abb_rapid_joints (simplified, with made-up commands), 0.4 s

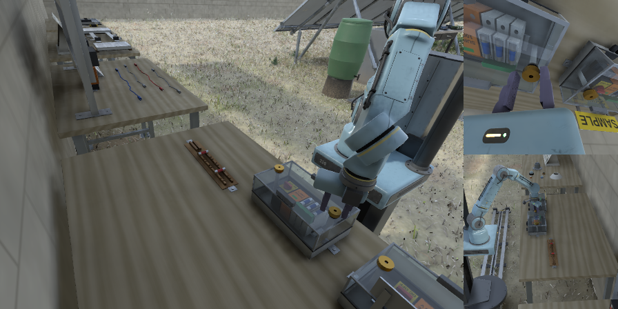R joints -29 32 -1 101 -15 55 -19, 511 242 111, 0 -1 -100, -54 84 -1, 36. Torso joints 508. Base. Camera 954 437 524, -46 -69 -56, -85 53 5
MoveAbsJ [-29.1,31.8,-1.0,100.6,-14.6,55.5,-18.9], v10, fine, tool0;
g_MoveTo 35.5;
Set_torso [507.7];
Set_base [0.0,0.0,0.0];

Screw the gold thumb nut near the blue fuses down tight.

MoveAbsJ [-18.3,31.2,12.7,102.9,-23.5,54.8,-62.0], v150, fine, tool0;
Set_base [0.0,-0.1,0.0];
